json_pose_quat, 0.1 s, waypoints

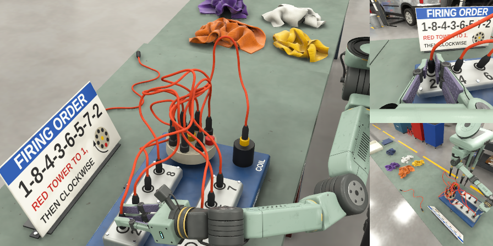R 603 632 114, 94 -3 -34, -4 -100 -1, 16. Base. Camera 144 1297 911, 36 -74 -57, -90 -43 0
{"arm": {"position": [0.603, 0.632, 0.114], "rotation": [0.005, 0.819, -0.019, 0.573], "gripper": 0.016}, "base": [0.000, 0.000, 0.000]}

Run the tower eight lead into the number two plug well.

{"arm": {"position": [0.607, 0.637, 0.080], "rotation": [0.009, 0.837, -0.012, 0.546], "gripper": 0.000}}
